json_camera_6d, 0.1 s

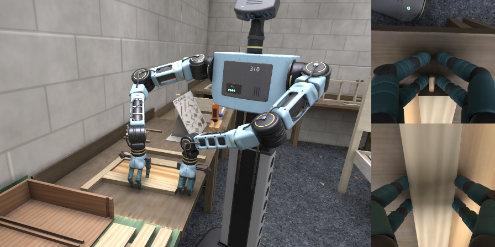R -199 249 1061, -2 93 38, 27 -36 90, 52, tips 18 -35 130, 19 34 130, -19 34 130, -19 -35 131. L 2 282 1022, -10 94 32, -26 29 -92, 6, tips 18 11 130, 19 -11 130, -19 -14 130, -19 12 129. Base. Camera 1376, 4 -95 -31
{"right": {"position": [-0.199, 0.249, 1.061], "rotation": [-0.963, -0.122, 0.241, 0.269, -0.356, 0.895], "gripper": 0.052, "thumb": [0.018, -0.035, 0.130], "index": [0.019, 0.034, 0.130], "middle": [-0.019, 0.034, 0.130], "ring": [-0.019, -0.035, 0.131]}, "left": {"position": [0.002, 0.282, 1.022], "rotation": [0.962, 0.171, -0.214, -0.256, 0.285, -0.924], "gripper": 0.006, "thumb": [0.018, 0.011, 0.130], "index": [0.019, -0.011, 0.130], "middle": [-0.019, -0.014, 0.130], "ring": [-0.019, 0.012, 0.129]}, "base": [0.000, 0.000, 0.000]}

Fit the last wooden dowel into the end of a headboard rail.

{"right": {"position": [-0.199, 0.250, 1.062], "rotation": [-0.963, -0.122, 0.239, 0.267, -0.350, 0.898], "gripper": 0.038, "thumb": [0.019, 0.008, 0.111], "index": [0.019, -0.024, 0.095], "middle": [-0.019, -0.023, 0.095], "ring": [-0.019, 0.024, 0.094]}, "left": {"position": [0.014, 0.283, 1.018], "rotation": [0.962, 0.166, -0.215, -0.256, 0.284, -0.924], "gripper": 0.008, "thumb": [0.018, 0.013, 0.130], "index": [0.019, -0.011, 0.130], "middle": [-0.019, -0.013, 0.130], "ring": [-0.019, 0.011, 0.129]}, "base": [0.000, 0.000, 0.000]}
